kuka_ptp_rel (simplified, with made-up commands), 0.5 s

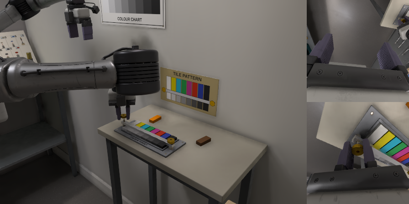R joints 99 57 -111 122 87 -76 -161, 433 -265 59, 0 0 -100, 70 -71 0, 22. L joints 115 15 -86 94 115 -98 82, 449 -11 331, 0 0 -100, 0 -100 0, 94. Torso joints 451. Base. Camera -92 -922 464, 67 63 -39, 68 -73 -3

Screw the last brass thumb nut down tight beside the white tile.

R: PTP_REL {A1 -0.79, A2 -0.11, A3 -0.22, A4 -0.25, A5 -0.79, A6 0.55, A7 -0.19}
R: GRIP(12.4)
